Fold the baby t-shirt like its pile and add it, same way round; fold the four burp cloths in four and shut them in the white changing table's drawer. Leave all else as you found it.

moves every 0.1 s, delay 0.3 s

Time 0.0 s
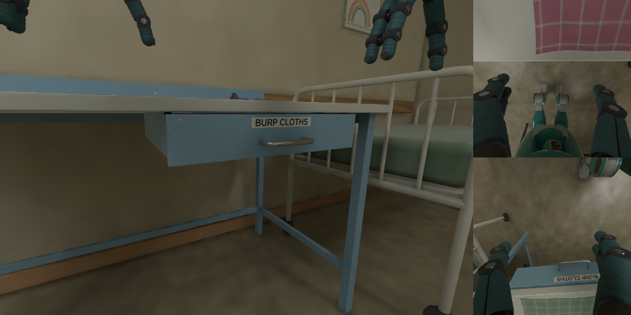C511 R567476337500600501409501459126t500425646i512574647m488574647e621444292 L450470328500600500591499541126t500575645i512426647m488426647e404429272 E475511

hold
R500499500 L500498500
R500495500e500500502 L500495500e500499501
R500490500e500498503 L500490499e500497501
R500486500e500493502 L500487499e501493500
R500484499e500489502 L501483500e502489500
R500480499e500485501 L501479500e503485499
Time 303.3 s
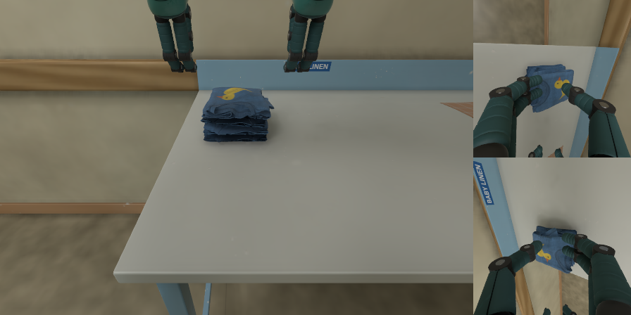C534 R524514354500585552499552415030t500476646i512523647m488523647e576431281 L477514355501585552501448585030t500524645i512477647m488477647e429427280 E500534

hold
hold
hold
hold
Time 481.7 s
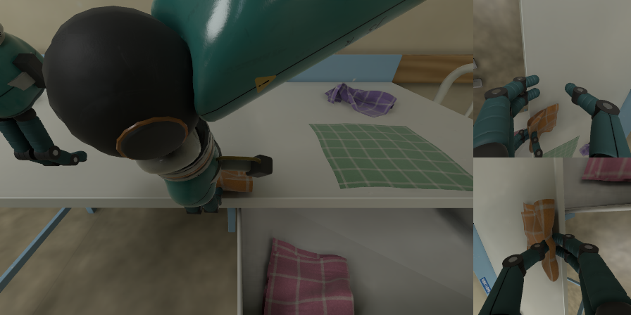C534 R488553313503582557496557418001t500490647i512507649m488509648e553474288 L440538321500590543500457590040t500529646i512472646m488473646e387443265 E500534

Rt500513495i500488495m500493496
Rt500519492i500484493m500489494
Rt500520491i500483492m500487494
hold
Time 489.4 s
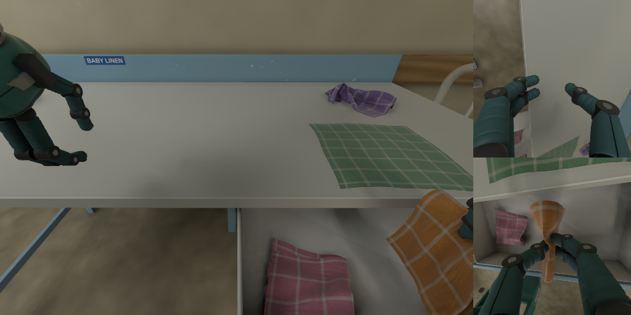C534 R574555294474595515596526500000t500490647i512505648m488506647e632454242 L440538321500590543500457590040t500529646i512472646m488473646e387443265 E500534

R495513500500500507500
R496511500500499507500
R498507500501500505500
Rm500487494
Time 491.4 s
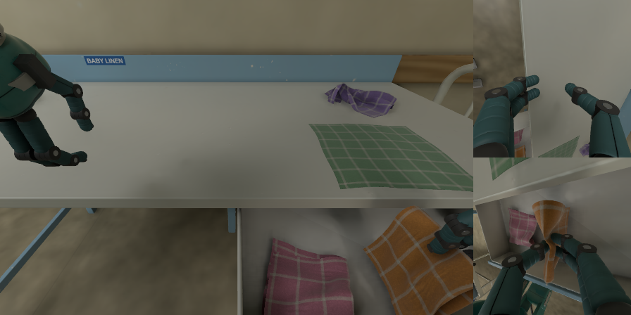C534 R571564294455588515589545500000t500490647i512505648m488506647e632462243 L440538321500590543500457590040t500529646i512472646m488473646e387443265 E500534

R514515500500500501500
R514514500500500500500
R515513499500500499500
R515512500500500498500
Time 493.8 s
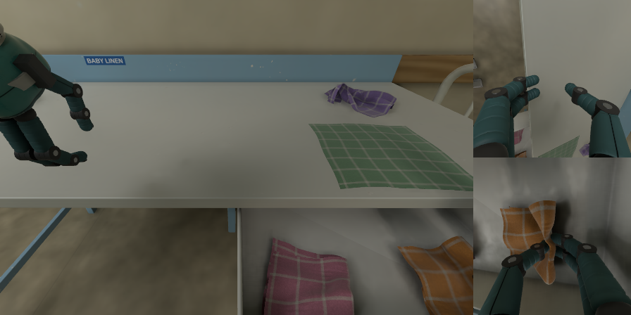C534 R597583294476596515597524500000t500490647i512505648m488506647e632467244 L440538321500590543500457590040t500529646i512472646m488473646e387443265 E500534

R498500500t500499499i500504498m500503500
R497500500t500490500i500512499m500512500
R497499500t500496500i500505500m500504500
R497499500t500491500i500509501m500509500
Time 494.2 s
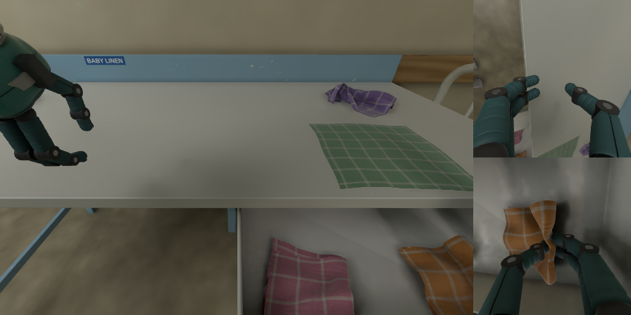C534 R598583294479597515598521500001t500490646i512507647m488508647e631466245 L440538321500590543500457590040t500529646i512472646m488473646e387443265 E500534

R498499500t500496500i500504501m500504500
R500496500500500498500t500494500i500506500m500506500
R503492500500500496500
R504490500500500495500
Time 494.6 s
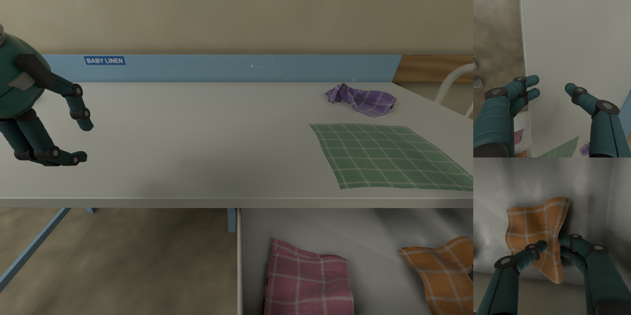C534 R596582294479597515598522500017t500483645i512516646m488516647e631466246 L440538321500590543500457590040t500529646i512472646m488473646e387443265 E500534

R504490499500500496500
R504488500500500496500
R503486501500500496500t500499500i500501500m500501500
R502484501500500496500
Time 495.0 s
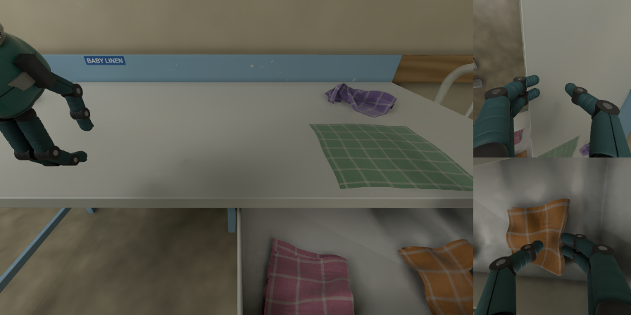C534 R597580294483597515599517500028t500477645i512522646m488522647e631464245 L440538321500590543500457590040t500529646i512472646m488473646e387443265 E500534

R501481501500500496500e500486497
R502477502500500496500
R501475503500500496500
R500477502499500496500
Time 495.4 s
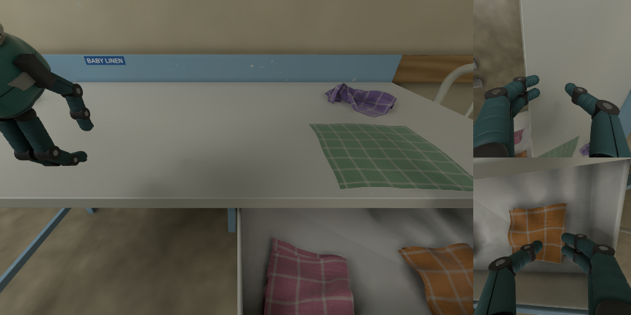C534 R599574294489598515599511500029t500476645i512523646m488523647e632460243 L440538321500590543500457590040t500529646i512472646m488473646e387443265 E500534

R501480502499500496500
R500488501
R500496500
hold
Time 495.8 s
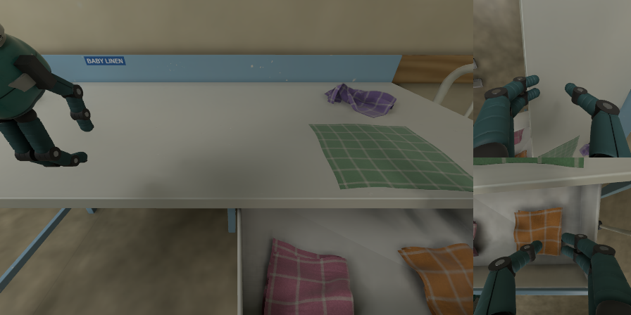C534 R600563295495599515600505500030t500476646i512523646m488523647e632454241 L440538321500590543500457590040t500529646i512472646m488473646e387443265 E500534

hold
E492500
E468500
R500500500 E435500
E403500
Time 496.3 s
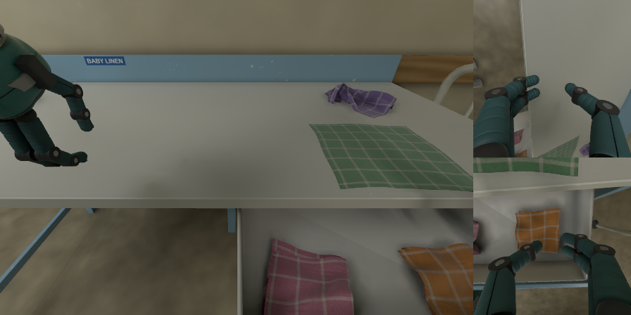C534 R600560295497599514600503500030t500476646i512523646m488523647e633453240 L440538321500590543500457590040t500529646i512472646m488473646e387443265 E500534

E381500
E375500
E386500
E414500
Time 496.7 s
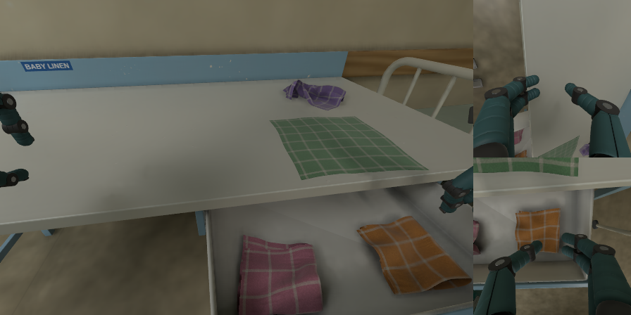C534 R582560316494599513598503522030t500476646i512523646m488523647e627453269 L421538305491590542480457588040t500529646i512472646m488473646e382443239 E487534

hold
hold
hold
hold
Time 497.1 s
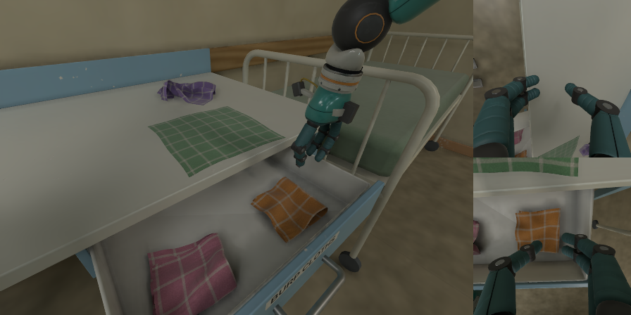C534 R531560344488599509575503566030t500476646i512523646m488523647e592453324 L394538258472590533441457568040t500529646i512472646m488473646e391443181 E459534

hold
hold
hold
E503500
E522500
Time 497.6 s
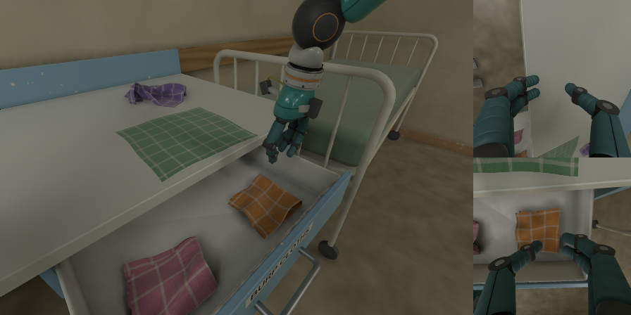C534 R522560346488599508570503572030t500476646i512523646m488523647e584453331 L392538250469590530435457563040t500529646i512472646m488473646e395443172 E454534

E554500
E588500
E614500
E624500
E618500
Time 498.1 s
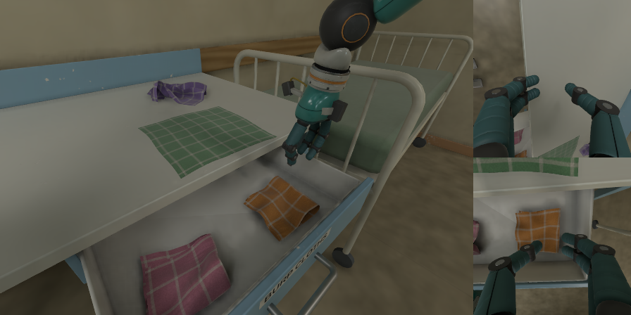C534 R537560343489599510579503562030t500476646i512523646m488523647e597453320 L396538264473590534444457571040t500529646i512472646m488473646e389443187 E462534

E596500
E561500
hold
hold
